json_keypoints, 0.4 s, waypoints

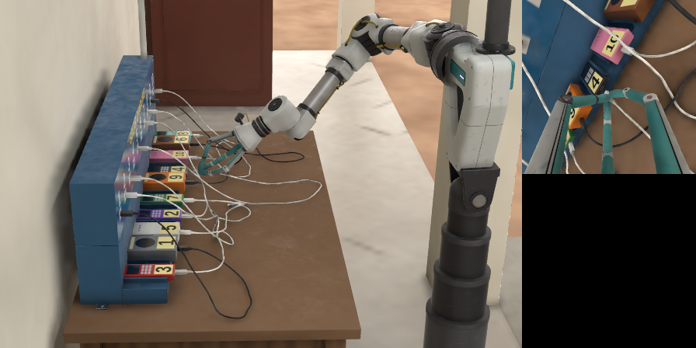R 658 -439 55, 80 -4 -60, -60 3 -80, 2, tips 0 -3 196, 10 1 198, -10 2 198. Base. Camera 664 1859 1052, -7 -91 -40, -100 8 0
{"arm": {"points": [561.8, -434.2, 127.3, 664.4, -439.2, 64.2, 651.0, -438.6, 46.4], "thumb": [0.0, -2.7, 195.6], "index": [9.8, 1.1, 198.1], "middle": [-9.8, 1.6, 198.2]}, "base": [0.0, 0.0, 0.000]}

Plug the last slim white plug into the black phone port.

{"arm": {"points": [563.2, -434.2, 128.2, 667.2, -439.1, 67.0, 650.7, -438.3, 45.1], "thumb": [0.0, 2.6, 193.7], "index": [-12.5, -5.5, 188.8], "middle": [13.2, -3.4, 188.2]}}
